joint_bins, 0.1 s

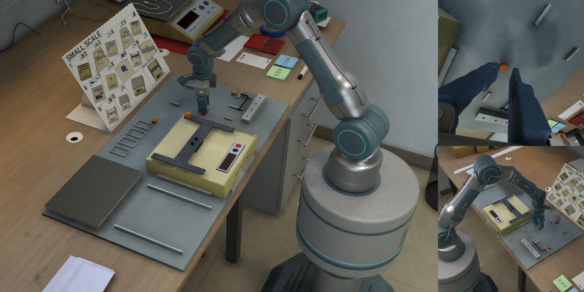R joints 9 37 100 -17 38 163, 604 -138 53, 7 -19 -98, 35 -91 21, 24. Torso joints 69. Base. Camera -149 1273 1259, 33 -67 -66, -89 -45 1

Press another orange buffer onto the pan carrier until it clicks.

128 128 128 128 128 128 69 128 128 128 128
